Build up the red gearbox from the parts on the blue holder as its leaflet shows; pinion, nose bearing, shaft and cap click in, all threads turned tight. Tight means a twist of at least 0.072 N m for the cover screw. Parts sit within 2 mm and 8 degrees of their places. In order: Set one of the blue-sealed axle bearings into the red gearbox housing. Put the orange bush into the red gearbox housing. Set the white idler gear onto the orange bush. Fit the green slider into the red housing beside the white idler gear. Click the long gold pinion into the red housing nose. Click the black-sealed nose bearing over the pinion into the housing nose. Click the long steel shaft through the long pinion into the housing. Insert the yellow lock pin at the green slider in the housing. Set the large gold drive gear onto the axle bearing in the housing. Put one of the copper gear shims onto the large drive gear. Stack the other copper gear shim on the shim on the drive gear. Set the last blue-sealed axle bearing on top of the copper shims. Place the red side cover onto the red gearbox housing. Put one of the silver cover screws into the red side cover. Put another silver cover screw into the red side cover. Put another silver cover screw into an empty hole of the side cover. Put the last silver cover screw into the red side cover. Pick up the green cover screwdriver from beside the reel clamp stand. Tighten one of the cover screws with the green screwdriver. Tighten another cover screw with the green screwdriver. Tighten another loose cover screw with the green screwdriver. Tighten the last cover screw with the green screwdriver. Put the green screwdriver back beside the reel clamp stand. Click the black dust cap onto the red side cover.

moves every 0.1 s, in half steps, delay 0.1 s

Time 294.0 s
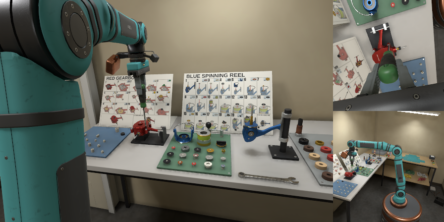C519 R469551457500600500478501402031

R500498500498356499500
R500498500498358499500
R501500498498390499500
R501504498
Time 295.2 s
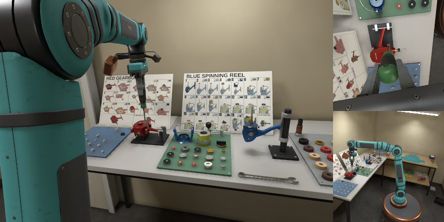C519 R469552457500600500475500403031

R500500497500646500500
R498500496501648498500
R498500496501648498500
R498500496501648498500
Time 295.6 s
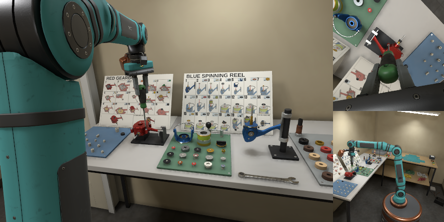C519 R469552457500600500413500451031

R500500497500646500500
R500500497500646500500
R498500499500646500500
R498500499500648500500
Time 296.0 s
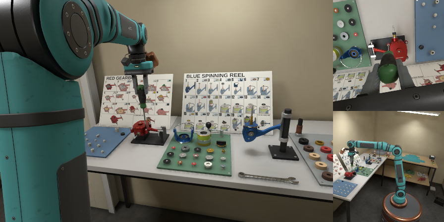C519 R469552457500600500404500528031

R498500499500648500500
R498500499500648500500
R500500500500646500500
R500500500500646500500
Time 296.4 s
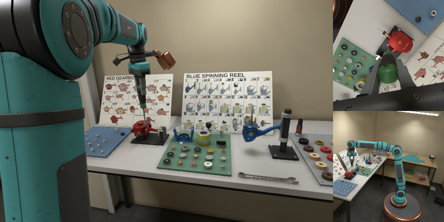C519 R468552457500600500454500589031

R500500500500646500500
R501500498500648500500
R501500498500648500500
R501500498500646500500
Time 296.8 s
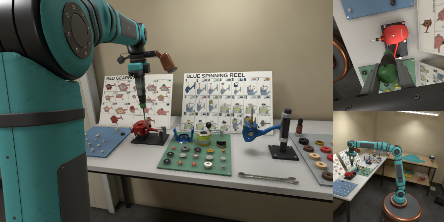C519 R468552457500600500522500597031

R501500498500618500500
R501500498500576500500
hold
hold
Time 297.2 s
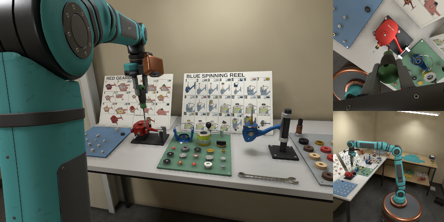C519 R468552457500600500580500560031

hold
hold
hold
R500496497
R500492497501494498500
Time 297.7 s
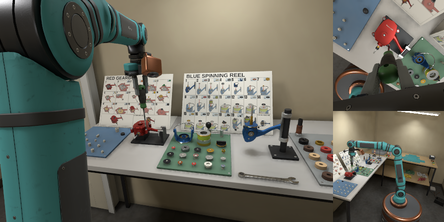C519 R469552457500600500582500557031

R500490497501456498500
R500492497500412500500
R500494497500378500500
R500496497500364500500
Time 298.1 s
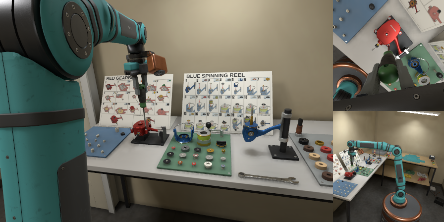C519 R468551457500600500563500578031

R500496497500358500500
R500496497502356501500
R500498497502354501500
R502498497502354501500
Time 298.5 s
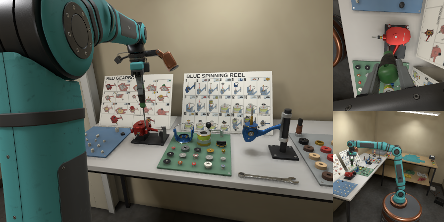C519 R468551457500600499490501600031

R502496497503354500500
R502496497501356498500
R501496496500356500500
R501498496500354500500
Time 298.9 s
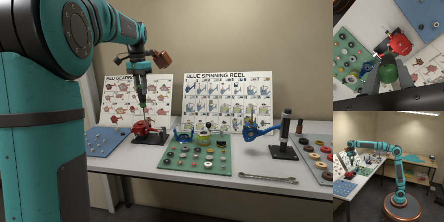C519 R468551457501600500421500562031

R502498497500354500500
R501496498502354501500
R501496498500354500500
R501496498499354502500
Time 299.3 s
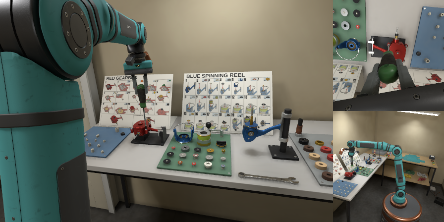C519 R468551457501600500401501486031

R502498497499354502500
R502498497499356502500
R502498497500356500500
R501496498500354500500
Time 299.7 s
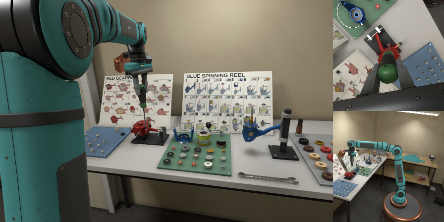C519 R469551457500600500441500419031

R501496498500354500500
R500496500500354500500
R500498500498354499500
R500498500498358499500
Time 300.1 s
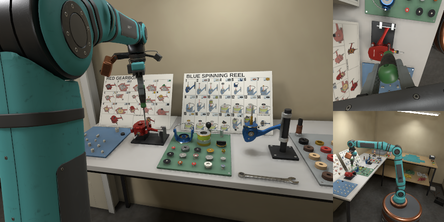C519 R469551457500600501518501402031

R501500498498390499500
R501504498500438500500
R500504497500508500500
R500502497500570500500
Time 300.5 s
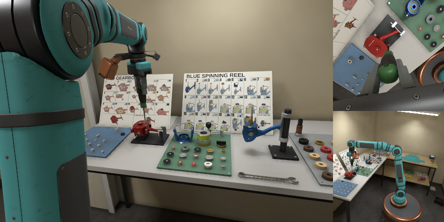C519 R469552457500600500567500425031

R500502497500612500500
R501500496500634500500
R501500496502642501500
R501500496502644501500
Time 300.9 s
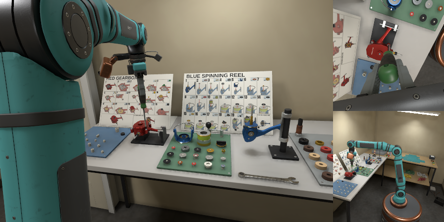C519 R469552457500600500515500401031

R501500496502646501500
R500500497500646500500
R500500497500646500500
R500500497500646500500
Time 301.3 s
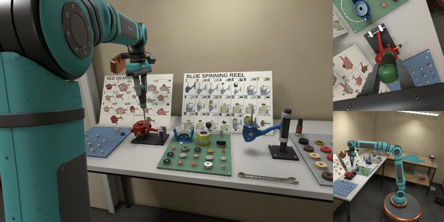C519 R469552457500600500440500420031

R500500497502646501500
R500500497502646501500
R498500499500646500500
R498500499501646498500
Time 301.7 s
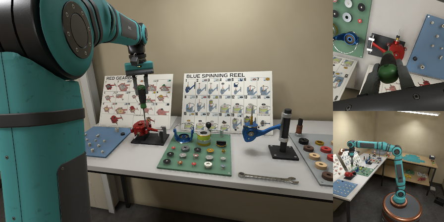C519 R469552457500600500401500488031

R498500499501646498500
R498500499501646498500
R498500499500646500500
R498500499500646500500
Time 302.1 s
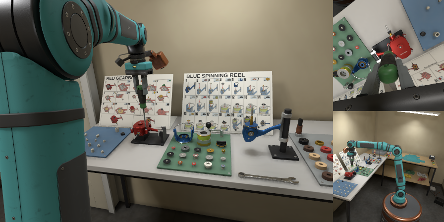C519 R468552457500600500422500563031

R500500500500646500500
R500500500501646498500
R500500500502646501500
R501500498503646500500
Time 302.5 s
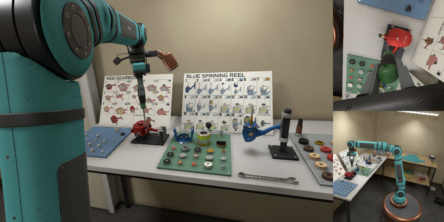C519 R468552457500600500491500600031

R501500498502644501500
R501500498500626500500
R501500498500596500500
R501500498500562500500
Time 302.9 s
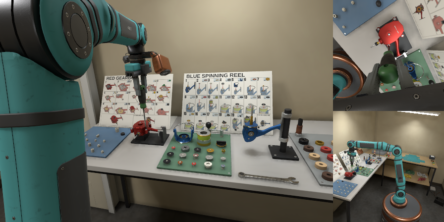C519 R468552457500600500561500579031

R501500498
hold
hold
hold
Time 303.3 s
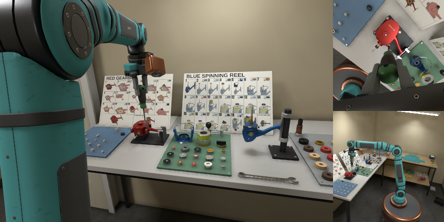C519 R468552457500600500575500567031

hold
R501498498500498500500
R501498498500494500500
R501494498501492498500
R500492497
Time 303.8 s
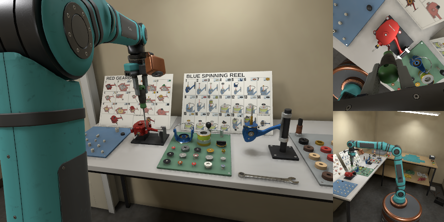C519 R468552457500600500574500567031

R500486497
R501480498
R501476498502498501500
R502474501502490501500
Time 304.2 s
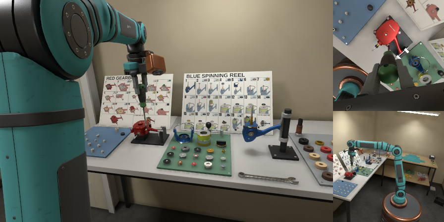C519 R468550457501600500572499569031

R502472501500452500500
R500472503500410500500
R502476507500376500500
R503478515500360500500
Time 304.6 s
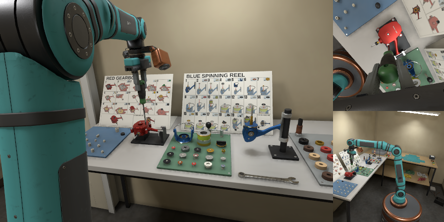C519 R468546458500600500549500587031

R506484525500354500500
R507490533500350500500
R508492539500350500500
R508492539502350501500
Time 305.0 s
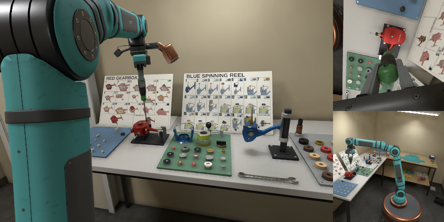C519 R469544462500600499471501596031

R507496536502350501500
R507500531502350501500
R508502526502350501500
R506504525502350501500
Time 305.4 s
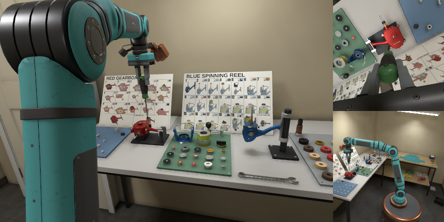C519 R470544468500600500410500544031

R506506522500350500500
R505508516500350500500
R504510511500350500500
R504512505500350500500
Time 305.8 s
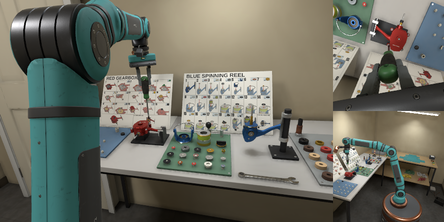C519 R471546472501600500407500463031

R503514502500350500500
R503514500499358502500
R503510500499396502500
hold
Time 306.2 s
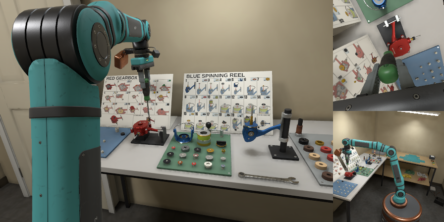C519 R472548473501600500462500407031

hold
R500498497500492500500
hold
hold
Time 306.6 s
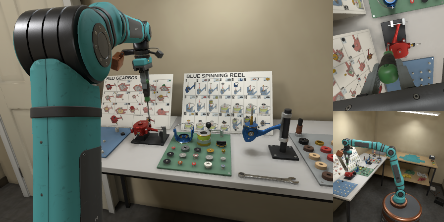C519 R472549473500600500478500402031

R501498498
R501502498
R501504498
R501506498
R501506498
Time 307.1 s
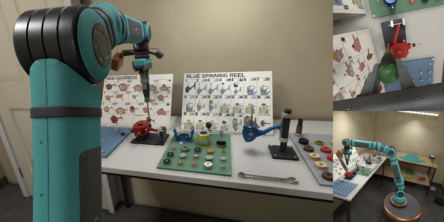C519 R472550473500600500479500402031

R501506498
hold
hold
hold
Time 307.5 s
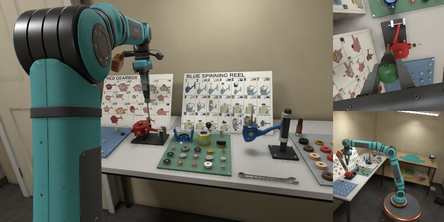C519 R472551473500600500479500402031

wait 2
R501500496500522500500
R501500496500550500500
R501500496500586500500
R501500496500616500500
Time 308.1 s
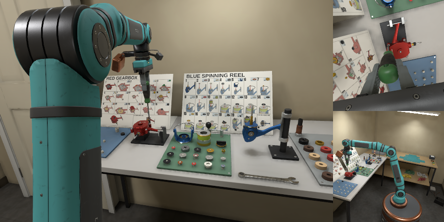C519 R472551473500600500469500405031

R501500496500636500500
R500500497500644500500
R500500497500648500500
R500500497500648500500
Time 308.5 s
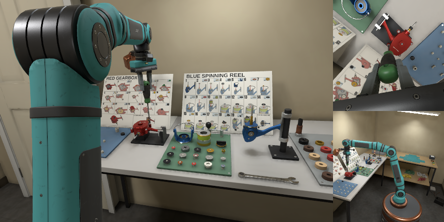C519 R472551473500600500416500445031

R498500496500648500500
R498500496500648500500
R498500496500650500500
R498500499500650500500
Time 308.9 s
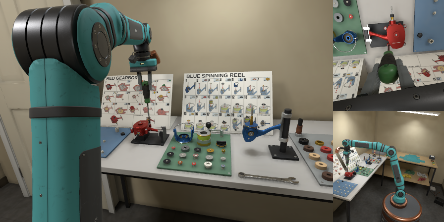C519 R472551473500600500403500523031

R498500499500650500500
R498500499498648499500
R498500499500648500500
R500500500500648500500
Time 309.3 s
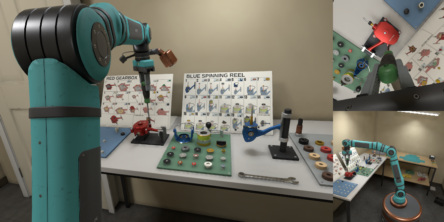C519 R471551473500600500451500587031

R500500500500650500500
R500500500500650500500
R500500500500650500500
R501500498500642500500
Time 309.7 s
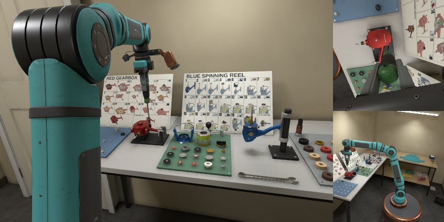C519 R471551473500600500530500595031

R501500498500604500500
hold
hold
hold
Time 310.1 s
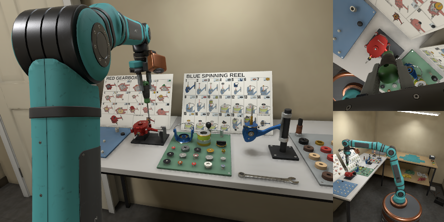C519 R471551473500600500580499560031

hold
hold
R501494498
R501490498500494500500
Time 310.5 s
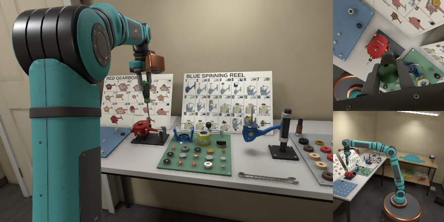C519 R471551473500600500582500557031

R501490498500456500500
R501492498500412500500
R500496497500378500500
R500498497500364500500
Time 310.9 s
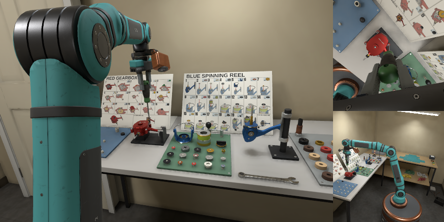C519 R471550473500600500563500577031

R500496497500358500500
R501496496502356501500
R501496496502356501500
R501496496502356501500
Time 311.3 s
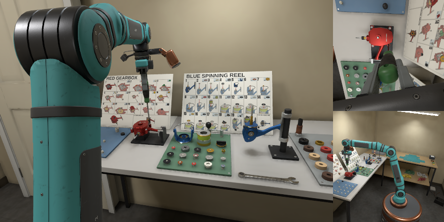C519 R471550473500600499490501600031

R501496496501354498500
R501496496501354498500
R502498497500354500500
R502498497500354500500
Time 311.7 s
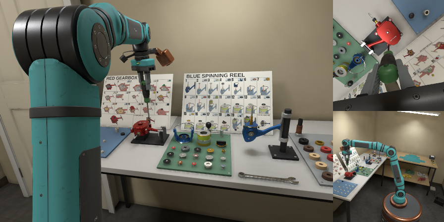C519 R471550473501600500422501562031

R502498497499354502500
R502496497500354503500
R502496497500354503500
R504496498502356501500
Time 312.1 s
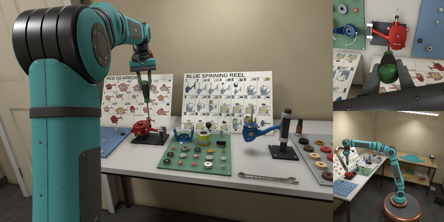C519 R471550473500600500401500486031

R501498498500356500500
R501498498500354500500
R501498498500354500500
R501496498500354500500
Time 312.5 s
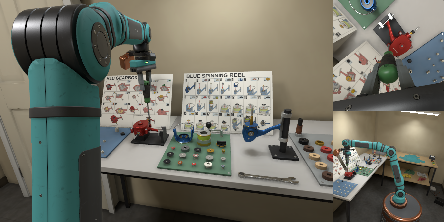C519 R472551473500600500441501419031

R501496498500354500500
R501496498498354499500
R500496500498354499500
R500498500498358499500
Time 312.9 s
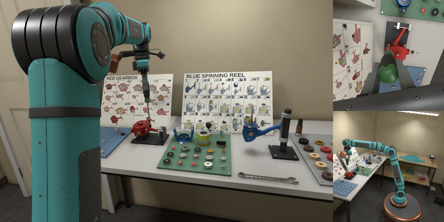C519 R472550473500600501517501402031

R500500500497392500500
R501504498
R501504498500508500500
R502502497500570500500
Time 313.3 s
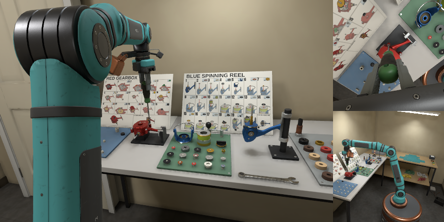C519 R472551473500600500566500425031

R501500496500614500500
R501500496500634500500
R501500496500642500500
R501500496500644500500
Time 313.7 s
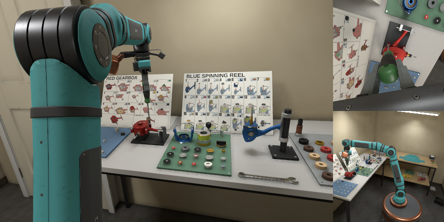C519 R472551473500600500514500401031

R501500496500646500500
R501500496500646500500
R501500496500646500500
R498500496500646500500
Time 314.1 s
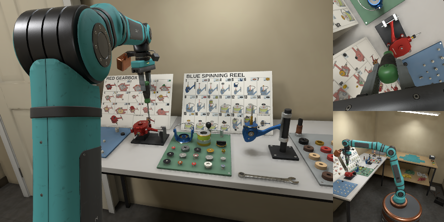C519 R472551473500600500439500421031

R498500496501648498500
R498500496501648498500
R500500497500646500500
R500500497500646500500
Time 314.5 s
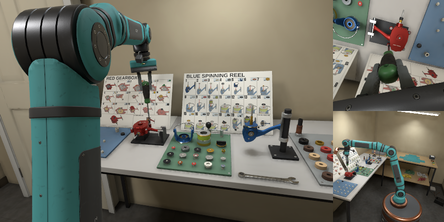C519 R471551473500600500401500490031

R498500499500646500500
R498500499500646500500
R498500499500646500500
R498500499500646500500
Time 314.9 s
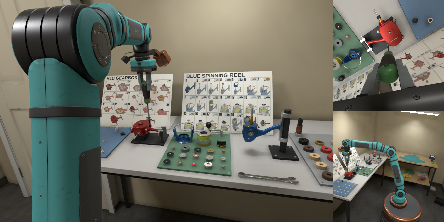C519 R471551473500600500423500564031

R500500500500646500500
R500500500500646500500
R500500500500648500500
R500500500500648500500
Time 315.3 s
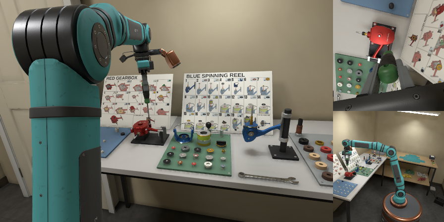C519 R471551473500600500493500600031

R500500500500646500500
R501500498500646500500
R501500498500618500500
R501500498500576500500
